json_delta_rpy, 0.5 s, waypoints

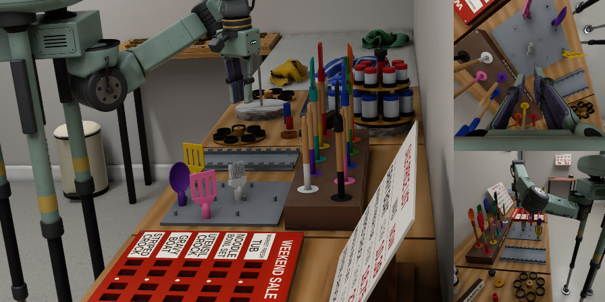R 592 -132 247, 0 1 -100, -81 59 0, 17. Base. Camera 757 -1766 655, -12 94 -31, 99 10 -8

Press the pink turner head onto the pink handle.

{"arm": {"position": {"x": -88.2, "y": -131.2, "z": -102.2}, "rotation": {"roll": -0.3, "pitch": 0.5, "yaw": -24.7}}, "base": {"forward": -0.1, "left": 0.1, "turn_left": 0.0}}
